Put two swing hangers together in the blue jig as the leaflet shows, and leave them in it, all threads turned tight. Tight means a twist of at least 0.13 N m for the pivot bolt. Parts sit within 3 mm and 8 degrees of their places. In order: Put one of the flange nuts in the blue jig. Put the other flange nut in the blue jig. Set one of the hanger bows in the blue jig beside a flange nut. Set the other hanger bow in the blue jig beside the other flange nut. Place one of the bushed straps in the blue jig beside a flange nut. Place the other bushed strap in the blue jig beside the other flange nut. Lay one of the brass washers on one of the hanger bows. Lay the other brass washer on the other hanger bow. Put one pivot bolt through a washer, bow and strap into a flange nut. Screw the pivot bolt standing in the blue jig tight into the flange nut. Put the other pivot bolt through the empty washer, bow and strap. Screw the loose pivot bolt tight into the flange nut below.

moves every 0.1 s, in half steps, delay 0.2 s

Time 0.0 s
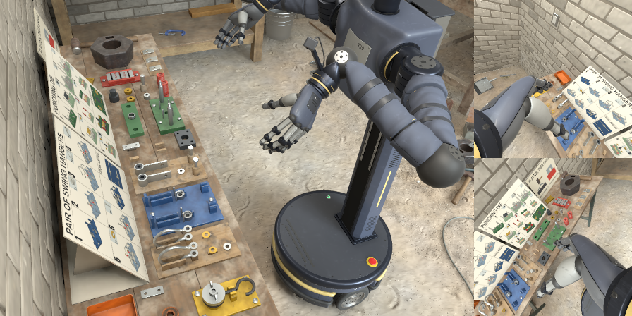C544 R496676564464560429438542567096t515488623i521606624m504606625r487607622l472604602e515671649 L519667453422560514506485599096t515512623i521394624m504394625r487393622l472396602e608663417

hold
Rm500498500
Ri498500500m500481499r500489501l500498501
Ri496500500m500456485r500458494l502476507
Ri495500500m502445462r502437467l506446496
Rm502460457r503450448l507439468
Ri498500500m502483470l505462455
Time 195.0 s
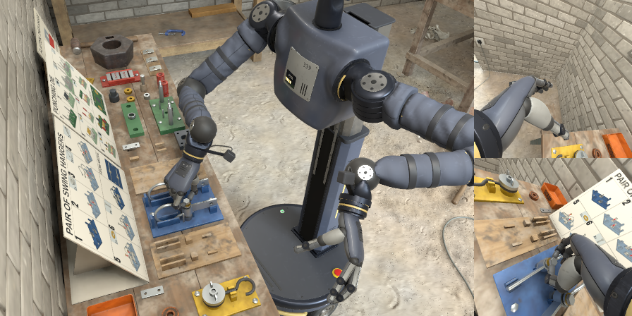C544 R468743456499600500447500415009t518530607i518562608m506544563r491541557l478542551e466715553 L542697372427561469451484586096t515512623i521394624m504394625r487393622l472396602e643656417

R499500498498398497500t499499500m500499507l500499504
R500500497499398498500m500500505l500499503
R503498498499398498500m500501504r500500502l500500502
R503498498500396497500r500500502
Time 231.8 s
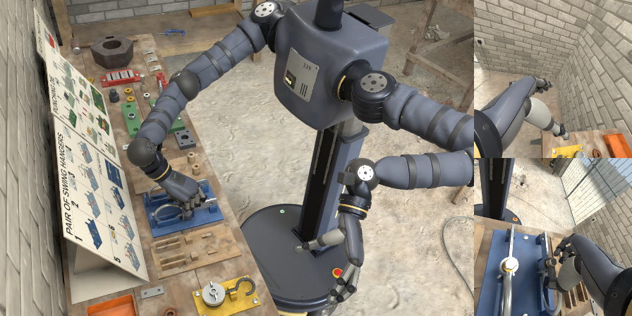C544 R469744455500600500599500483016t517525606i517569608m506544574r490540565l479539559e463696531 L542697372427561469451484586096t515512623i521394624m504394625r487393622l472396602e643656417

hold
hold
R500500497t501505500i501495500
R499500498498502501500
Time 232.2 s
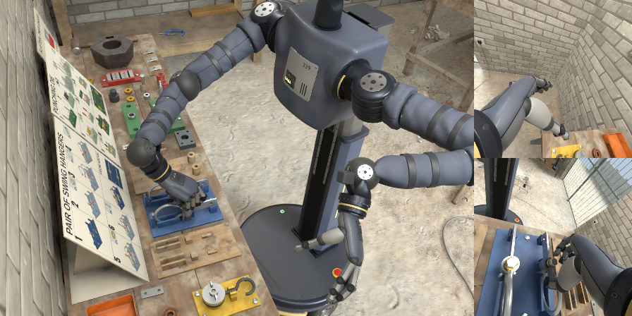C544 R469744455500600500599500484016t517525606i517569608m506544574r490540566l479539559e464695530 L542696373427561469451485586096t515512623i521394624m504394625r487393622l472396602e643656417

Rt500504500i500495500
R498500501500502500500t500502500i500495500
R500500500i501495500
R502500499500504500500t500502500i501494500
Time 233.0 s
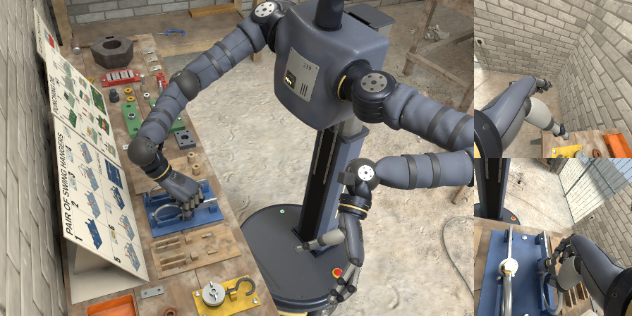C544 R469743455499600500597501475006t517531607i518561608m506544574r490540566l479539559e463696532 L542697372427561469451484586096t515512623i521394624m504394625r487393622l472396602e643656417

R497500502500604500500i501492497m500500497l501500497e478532595
R498500504498606501500t500507497i501491496m500500497r500500497
R501500504497604500500m500500497r500500497l501501498e506544566
R500500503497604500500m500500497l500500498e521554544
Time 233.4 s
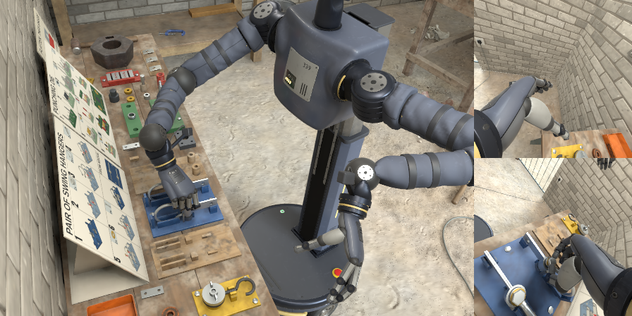C544 R468744455499600501562501421005t518532606i518560608m506544571r490540563l479539557e459703547 L542696372427561469451484586096t515512623i521394624m504394625r487393622l472396602e643656417

R500502503498606501500m500500497r500500497l500500498
R500500503498606501500m500500497l500500498
R500500503500606500500m500500497r500501497l500501498
R501500502500604500500
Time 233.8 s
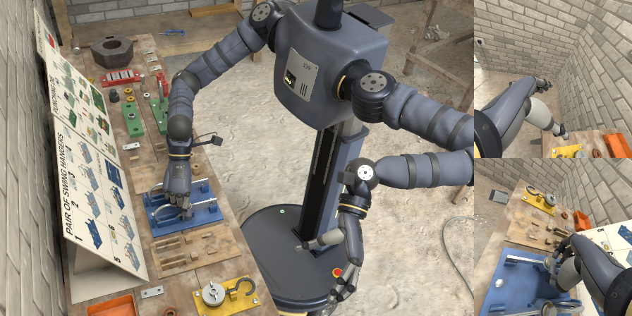C544 R468744456500600500490500401005t518532606i518560608m506544567r491540559l479540554e462712557 L542697372427561469451484586096t515512623i521394624m504394625r487393622l472396602e643656417

R501500502501570502500m500501498l500501498e524514466
Rm500501498r499501499
R500500500501504502500
hold
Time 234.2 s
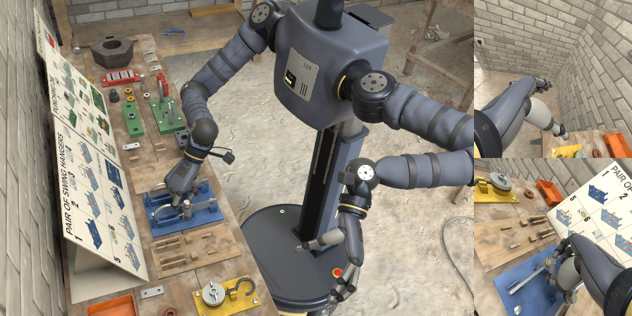C544 R468744456500600500436500423005t518532606i518560608m506545564r491541557l479541552e469718552 L542697372427561469451484586096t515512623i521394624m504394625r487393622l472396602e643656417

Rr500501499l500501500
Rt500505498i501493497
Rt500502499i500497499l501500500
R500500500501496502500t500499500i500501500r500499500l500499500
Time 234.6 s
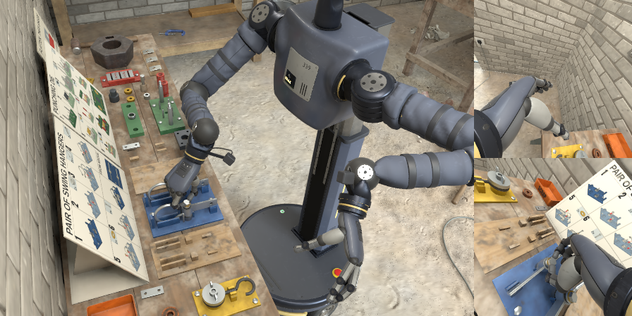C544 R468744456500600500436500424005t518532606i518560608m506545563r490542556l478542551e469718552 L542697373427561469451485586096t515512623i521394624m504394625r487393622l472396602e643656417

R498500501501482502500t500498500i500502500
R498500501500466500500t500496500i500503499
R500500500502438499500t500495500i500504500
R499500498502408499500t499494500i499506500m500499505r500499504l501500501
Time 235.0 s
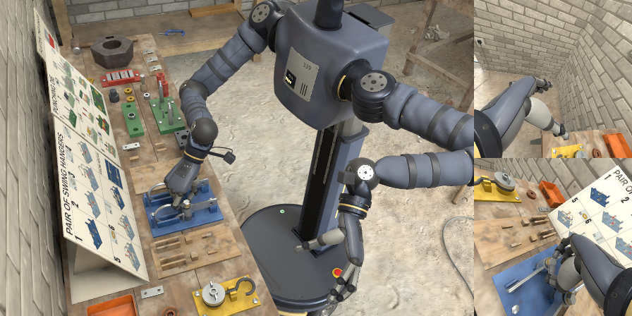C544 R468744456499600500443500418008t518531607i518562608m506545563r490541556l478541551e468717552 L542697372427561469451484586096t515512623i521394624m504394625r487393622l472396602e643656417

R499500498499396498500t499497500i499505500m500498507r500499503l501498505
R499500498499398498500m500498508r500499507l501498505
R500498497499400498500m500500506l500499503e475454481
R500498497499400498500m500501504r500500504l500500502
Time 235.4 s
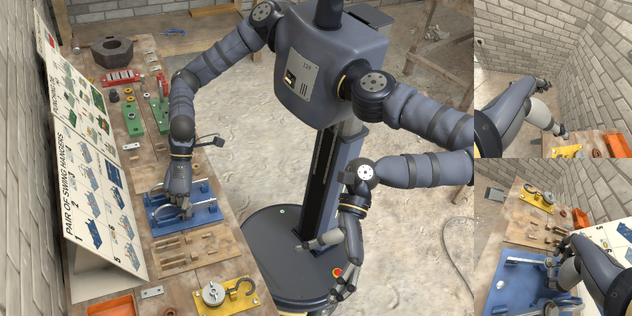C544 R468744456499600501504501400016t517525607i517568608m506543568r490540560l479540554e461711557 L542696373427561469451485586096t515512623i521394624m504394625r487393622l472396602e643656417

R502498499502398499500r500500502l500500502
R504500499502392499500r500500502e508460418
R502498499499390498500m500500501l501500502
R502498499499390498500
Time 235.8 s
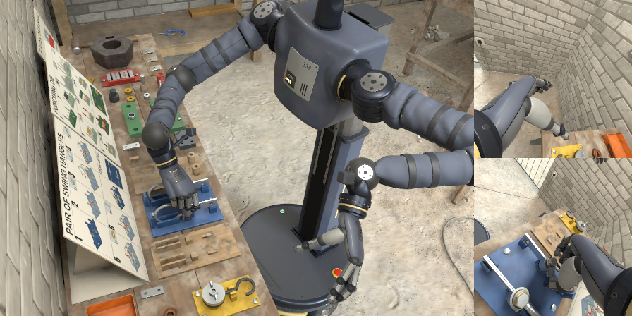C544 R468744455499600501571501430016t517525607i517569608m506544573r490540565l478539557e458702549 L542697373427561469451485586096t515512623i521394624m504394625r487393622l472396602e643656417

R503500500502414499500
R503498500503456500500l500500501
R500500503501488502500
hold
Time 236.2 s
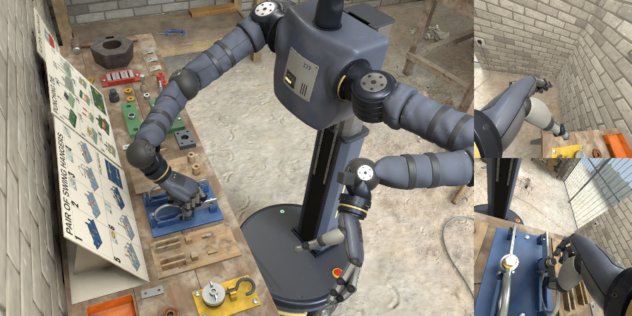C544 R469744455500600500600500490016t517525607i517569608m506544574r490540566l479539559e463694530 L542697372427561469451484586096t515512623i521394624m504394625r487393622l472396602e643656417

R498500501
hold
hold
hold
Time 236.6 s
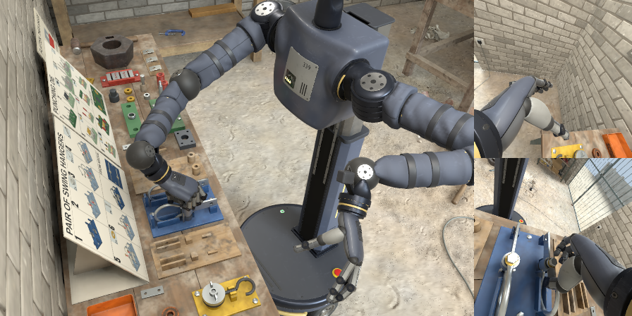C544 R469744455500600500600500492016t517525607i517569608m506544574r490540566l479539560e464693528 L542696373427561469451485586096t515512623i521394624m504394625r487393622l472396602e643656417

R500500500
hold
hold
hold
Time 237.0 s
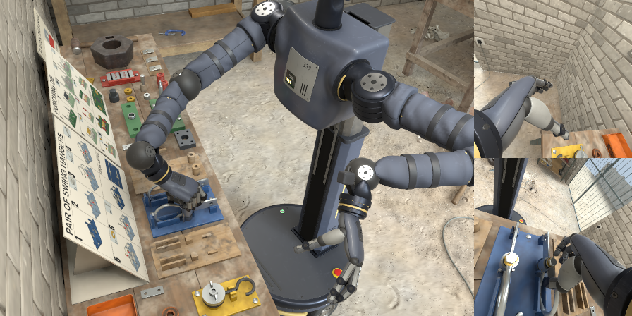C544 R469744455500600500600500492016t517525607i517569608m506544574r490540566l479539560e464693528 L542697372427561469451485586096t515512623i521394624m504394625r487393622l472396602e643656417

Rt501504500i501496500
Rt501505500i501495500
Ri501495500
Ri500495500
R500500500500502500500t500502500i500495500
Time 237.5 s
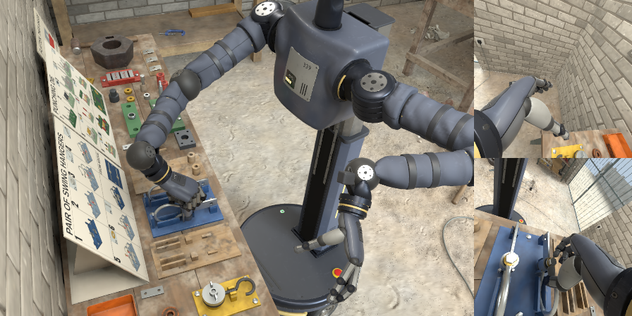C544 R469744455500600500600500492010t517529607i518565608m506544574r490540566l479539560e464693528 L542697372427561469451484586096t515512623i521394624m504394625r487393622l472396602e643656417

R500500500500504500500i500495500
R500500500500516500500t500503500i500497500
R498500501500532500500t500502498i501497498
R497502502500562500500t501508496i502491495m500500497r500501498l500500498e470522566
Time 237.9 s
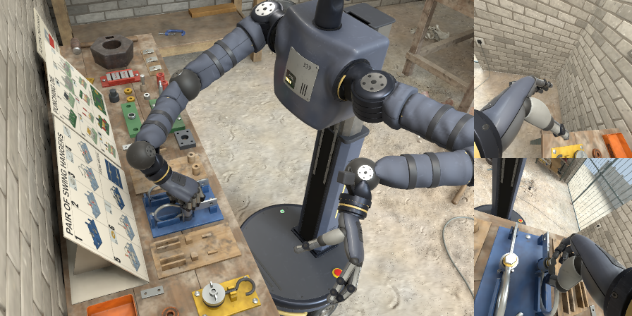C544 R469743455500600500599500489006t518531607i518560608m506544574r490540566l479539560e464693528 L542697372427561469451484586096t515512623i521394624m504394625r487393622l472396602e643656417

R496502501500590500500t502514492i503486491r500500497l501500497
R497500502497602500500t502515492i503485491m500500497r500500497
R497500502497606500500t502516492i503483490m500500497r500500497l501501497
R500500503497604500500m500500497r500500497e499542571
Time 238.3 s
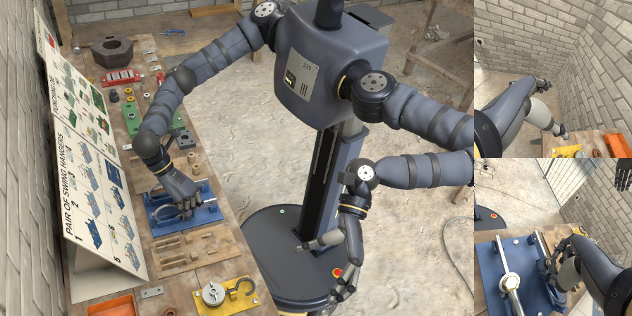C544 R468744455499600501581501442005t518532606i519560608m506544571r490540564l479539557e459697540 L542697372427561469451484586096t515512623i521394624m504394625r487393622l472396602e643656417

R501500502497600500500m500500497r500500497l500500498e523562550
R500500503500590500500m500500497r500500497l500500498
R498500501500576500500
R498500501498562501500t502516491m500500497r500501497l500501498
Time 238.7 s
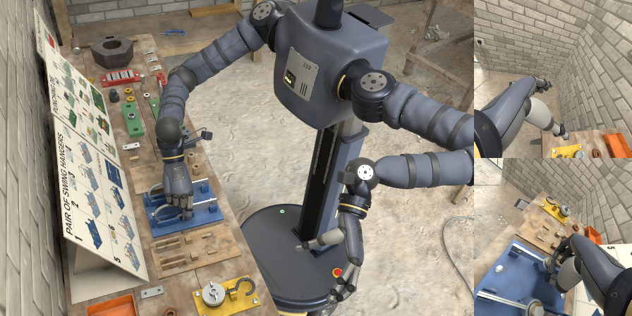C544 R468744455500600500521500402004t517532606i518560608m506544568r490540560l479540554e459707556 L542697372427561469451485586096t515512623i521394624m504394625r487393622l472396602e643656417

R501500502498552501500
R500500500501544502500
R500500500501536502500m500501498r499501499l500501499
R498500501500530500500
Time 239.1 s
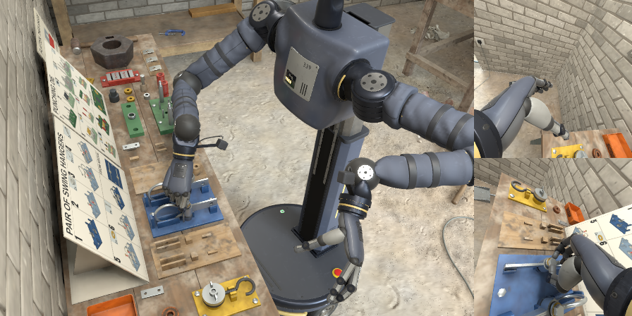C544 R468743455500600499478499403005t516532606i518560609m506544565r490541557l479541552e463712557 L542697372427561469451485586096t515512623i521394624m504394625r487393622l472396602e643656417

R498500501500526500500
R498500501500524500500i504482488r500502499
R500500500500520500500
R500500500500512500500
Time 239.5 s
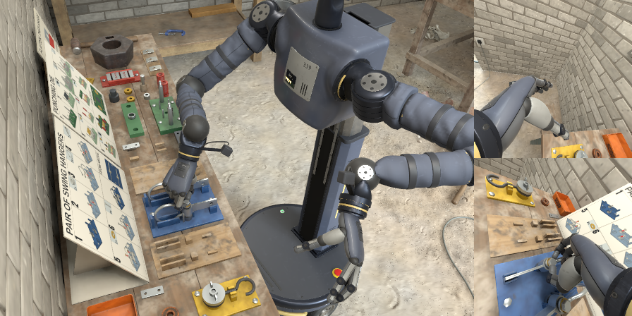C544 R468743456500600500457499409005t516532607i518560609m506545563r490542556l478541551e465715556 L542697372427561469451484586096t515512623i521394624m504394625r487393622l472396602e643656417

hold
hold
hold
hold
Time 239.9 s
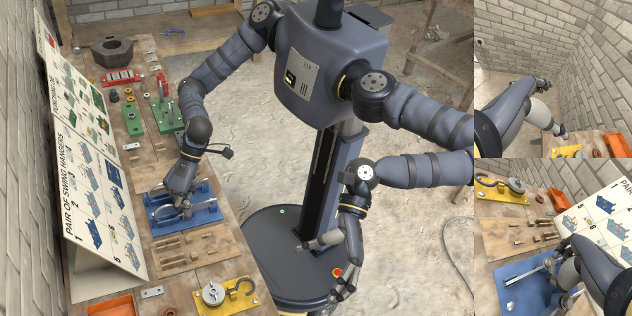C544 R468743456500600499451499413005t516532607i518560609m506545563r490543556l478541551e466716554 L542697372427561469451484586096t515512623i521394624m504394625r487393622l472396602e643656417

R501500502
hold
R501502502
hold
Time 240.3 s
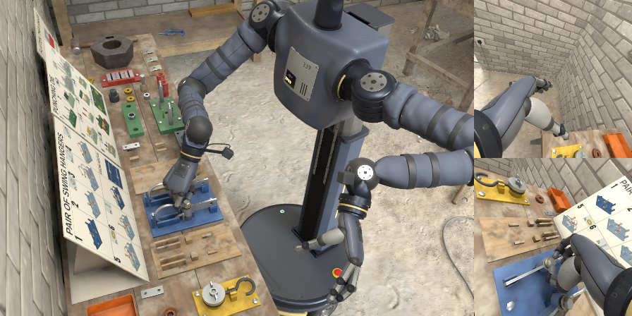C544 R468743456500600499451499413005t517532607i518560609m506545563r490543556l478541551e466716554 L542697372427561469451484586096t515512623i521394624m504394625r487393622l472396602e643656417

hold
Rt502509495i502490494
Rt500501500i500499500
Rt500498500i500501500
Rt500497501i500503500
Rt500496500i499504500
R500500500t500493501i499508500m500499502r500499502l500499502
Rt500496500i499507500m500499506r500497503
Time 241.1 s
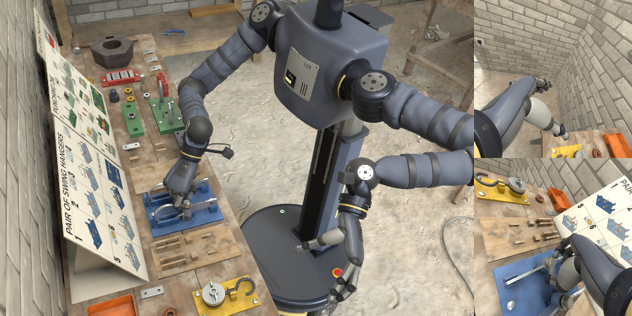C544 R468744456500600499451499413008t517530607i518562608m506545563r490543556l478541551e466716555 L542697372427561469451485586096t515512623i521394624m504394625r487393622l472396602e643656417

Rt500498499m500498507r500497504l501498505
Ri500501499m500499507r500499506l501499503
Ri500499499m500500505r500500505
R500494500m500501504r500499503l500500502
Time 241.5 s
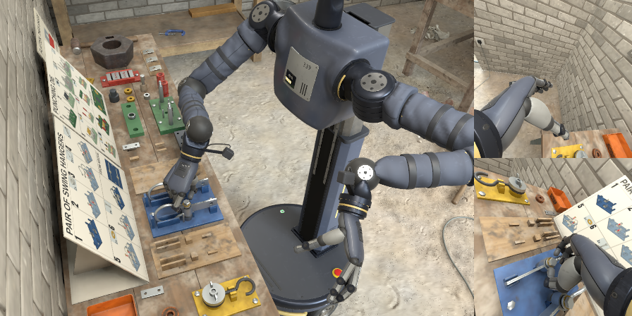C544 R468744456500600500451500413016t517525607i517569608m506543569r490540560l479540555e467716555 L542697372427561469451484586096t515512623i521394624m504394625r487393622l472396602e643656417

R500484500r500500502
R500466500r500500502l500500502
R500446503501500502500l500500502
R502438509502494506500
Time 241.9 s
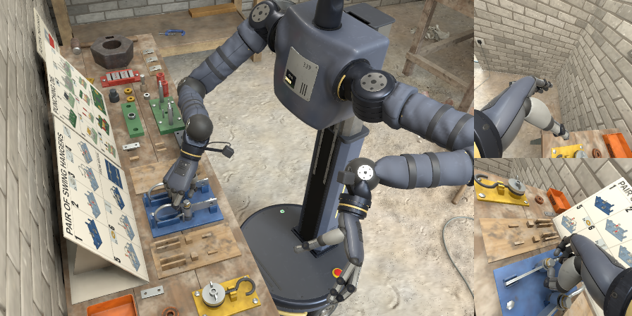C544 R468741456500600499451499413016t517525606i517569607m506543574r490540564l478539557e466716554 L542697372427561469451485586096t515512623i521394624m504394625r487393622l472396602e643656417

R505446519503484513500r500500501
R505462529502478519500
R504474535503474523500l501500501
R504480535503472523500
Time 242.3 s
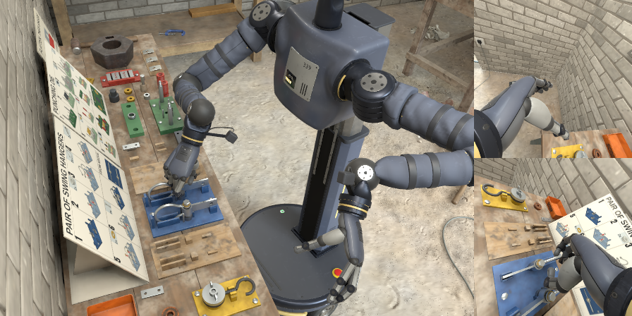C544 R468729459491600500460497408016t517525606i517569607m506544574r490540566l478539559e462710554 L542697372427561469451484586096t515512623i521394624m504394625r487393622l472396602e643656417

R504484535503472523500
R505484536503474523500
R505484536503474523500
R504484535503472523500
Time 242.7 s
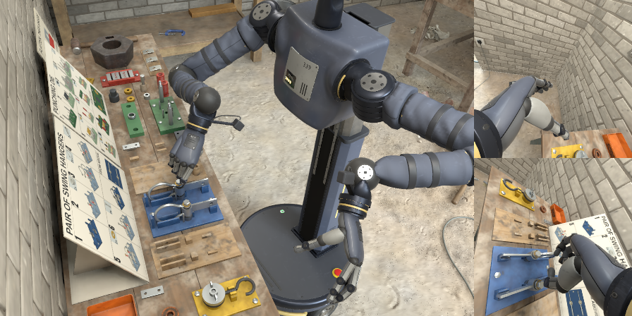C544 R469725466475597499478493403016t517525606i517569607m506544574r490540566l479539560e459708560 L542697372427561469451484586096t515512623i521394624m504394625r487393622l472396602e643656417

R504484535501472522500
R505484536501474522500
R505484536503474523500
R504484535503474523500
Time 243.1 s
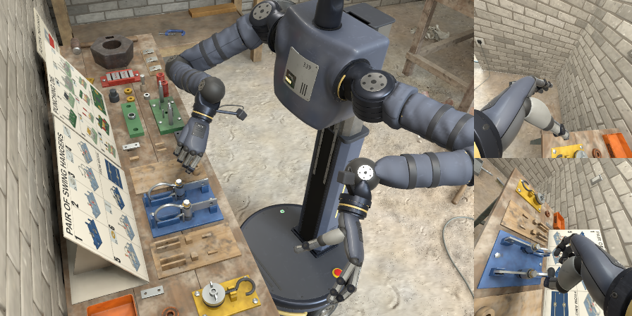C544 R469722473460591494499493400016t517525606i517569607m506544574r490540566l479539560e456705568 L542697372427561469451484586096t515512623i521394624m504394625r487393622l472396602e643656417

R506486534501474522500
R504488532500476520500
R502488529502478519500
R501488524502480516500
